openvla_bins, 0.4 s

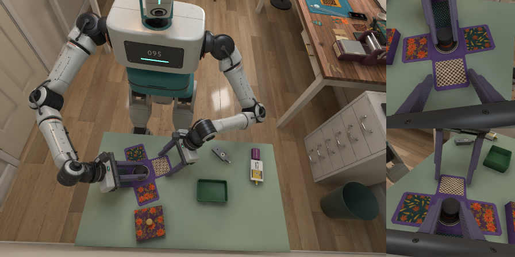R -206 166 837, 62 13 78, 35 84 -41, 38. L -115 145 874, -61 54 57, -35 -84 41, 83. Base. Camera 861, 11 -48 -87

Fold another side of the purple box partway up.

129 129 129 128 128 128 69 126 125 122 138 151 116 158 128 128 128
